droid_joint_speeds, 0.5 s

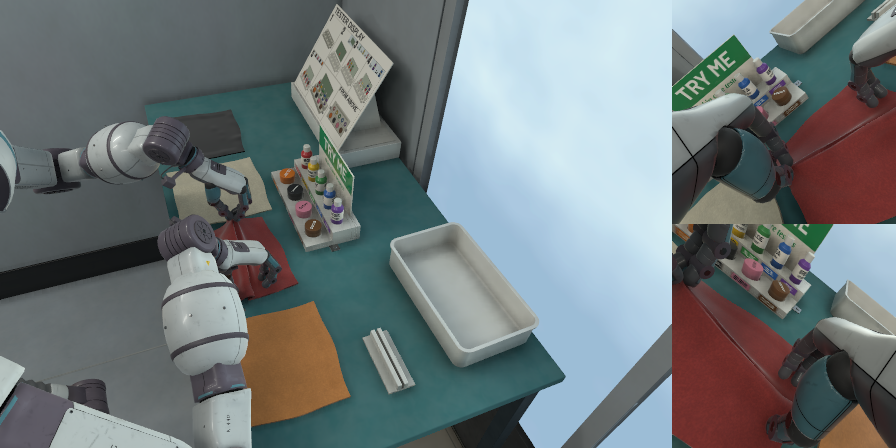R joints 76 24 -70 127 19 -101 70, 563 78 28, 0 0 -100, 99 15 0, 52, tips 21 22 153, 30 94 155, 6 94 155. L joints 37 48 -9 137 40 -88 29, 567 268 77, 0 0 -100, -98 18 0, 0, tips 23 -55 150, 29 -72 154, 6 -67 154. Torso joints 409. Base. Camera 457 -675 968, 28 65 -70, 93 -36 4

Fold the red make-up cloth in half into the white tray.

[-0.01, 0.00, -0.01, -0.01, -0.01, 0.01, 0.00, 0.56, 0.000, 0.000, 0.000, 0.000, 0.000, 0.000, 0.000, 0.000, 0.000, 0.00, 0.00, 0.00, 0.00, 0.00, 0.00, 0.00, 1.00, 0.000, 0.000, 0.000, 0.000, 0.000, 0.000, 0.000, 0.000, 0.000, 0.000, 0.000, 0.000, 0.000]
